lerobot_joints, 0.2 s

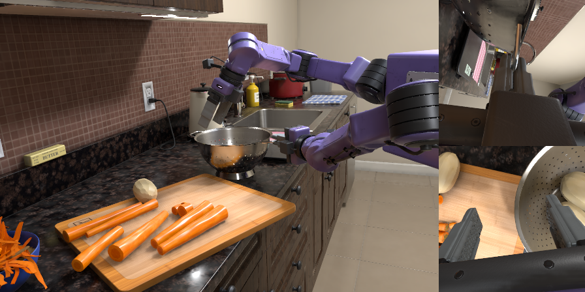R joints 132 80 63 117 40 110 46, 496 -411 193, 39 -28 -88, -71 -70 -9, 78. L joints 94 -17 65 89 142 -33 -114, 312 -370 122, 6 -100 -5, 4 -5 100, 6. Torso joints 772. Camera 812 563 402, -31 -91 -27, -94 34 -6
{"right_j1.pos": 131.6, "right_j2.pos": 80.3, "right_j3.pos": 63.4, "right_j4.pos": 117.5, "right_j5.pos": 40.1, "right_j6.pos": 110.0, "right_j7.pos": 45.6, "right_grip.pos": 83, "left_j1.pos": 93.6, "left_j2.pos": -16.6, "left_j3.pos": 64.9, "left_j4.pos": 88.7, "left_j5.pos": 141.6, "left_j6.pos": -32.7, "left_j7.pos": -113.8, "left_grip.pos": 6, "t1.pos": 772.0}

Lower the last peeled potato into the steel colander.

{"right_j1.pos": 125.5, "right_j2.pos": 62.7, "right_j3.pos": 62.0, "right_j4.pos": 105.4, "right_j5.pos": 37.9, "right_j6.pos": 107.9, "right_j7.pos": 59.1, "right_grip.pos": 87, "left_j1.pos": 93.5, "left_j2.pos": -16.5, "left_j3.pos": 65.1, "left_j4.pos": 88.6, "left_j5.pos": 140.6, "left_j6.pos": -32.2, "left_j7.pos": -113.3, "left_grip.pos": 5, "t1.pos": 772.0}
